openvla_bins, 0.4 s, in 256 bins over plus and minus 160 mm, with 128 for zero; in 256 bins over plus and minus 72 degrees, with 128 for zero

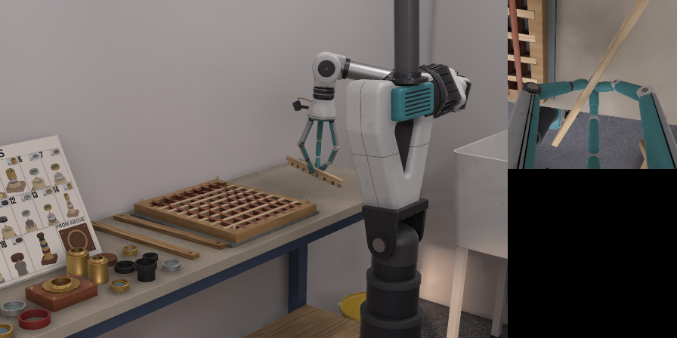R 179 0 2270, -7 97 25, 89 -5 46, 7, tips 0 -14 199, 5 6 197, -5 6 197. Base. Camera 689, 0 -97 -26

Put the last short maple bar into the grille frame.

41 131 115 128 163 138 0 128 128 128 128 128 128 128 128 128 128 128 128
